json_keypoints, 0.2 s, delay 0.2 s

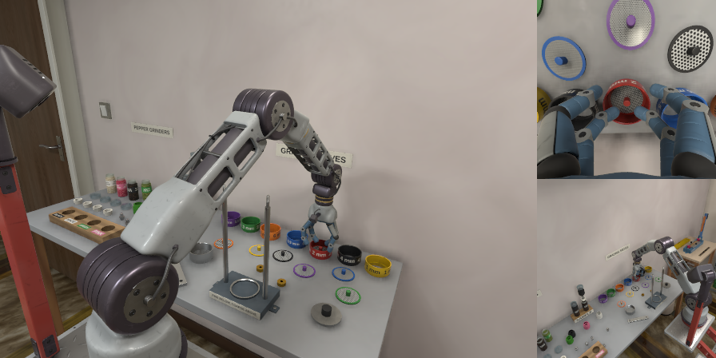R 914 -121 56, 0 0 -100, 0 100 0, 65, tips 18 -41 147, 18 41 146, -18 19 147, -18 -19 147. Base. Camera 6 -414 599, 83 46 -32, 49 -87 3
{"arm": {"points": [914.1, -121.0, 176.1, 914.2, -163.4, 56.0, 913.9, -78.0, 56.2], "thumb": [18.4, -40.8, 146.6], "index": [18.4, 40.6, 146.4], "middle": [-18.4, 19.0, 147.2], "ring": [-18.4, -19.0, 146.8]}, "base": [0.0, 0.0, 0.000]}

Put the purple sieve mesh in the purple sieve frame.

{"arm": {"points": [859.6, -116.0, 184.9, 859.5, -158.4, 64.7, 859.2, -72.9, 65.0], "thumb": [18.4, -40.2, 146.5], "index": [18.4, 40.9, 146.5], "middle": [-18.4, 18.6, 147.0], "ring": [-18.4, -18.6, 147.2]}, "base": [0.0, 0.2, 0.000]}
